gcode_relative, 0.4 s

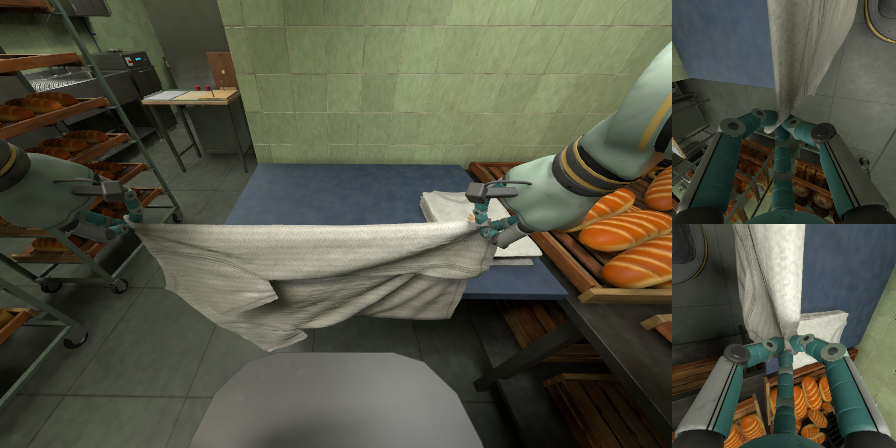R 374 -256 310, 43 0 -90, 79 -47 38, 3, tips 0 -9 147, 11 7 146, -5 6 148. L 376 354 311, 43 0 -90, -80 -47 -38, 1, tips 0 4 147, 13 -8 147, -4 -5 149. Base. Head 0 42. Camera 100 1 563, 74 0 -67, 0 -100 0

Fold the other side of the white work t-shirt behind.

T1 G91 G1 X3.6 Y0.0 Z-1.2 A0.0 B0.1 C0.0 S9.1
T2 G91 G1 X3.6 Y0.0 Z-1.2 A0.0 B0.2 C0.0 S16.7
M100 (base) 88.4 -0.2 -0.2
